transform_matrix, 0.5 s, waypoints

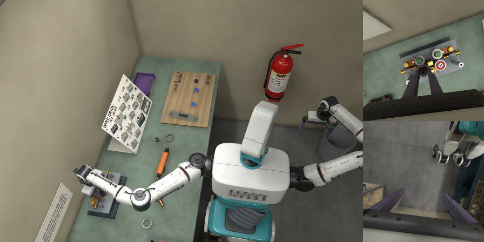R 382 -336 219, 0 0 -100, 0 100 0, 128. L -90 749 121, 1 0 -100, 98 -18 1, 27. Base. Camera -570 110 1600, 55 16 -82, 18 -98 -7
right matrix: -1.000 0.000 0.000 0.382 0.000 1.000 0.000 -0.336 0.000 0.000 -1.000 0.219; gripper: 0.128
left matrix: 0.183 0.983 0.006 -0.090 0.983 -0.183 0.003 0.749 0.004 0.005 -1.000 0.121; gripper: 0.027
base: 0.000 0.000 0.000

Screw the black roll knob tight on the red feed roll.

left matrix: 0.050 0.999 0.004 -0.092 0.999 -0.050 0.002 0.749 0.002 0.004 -1.000 0.122; gripper: 0.033
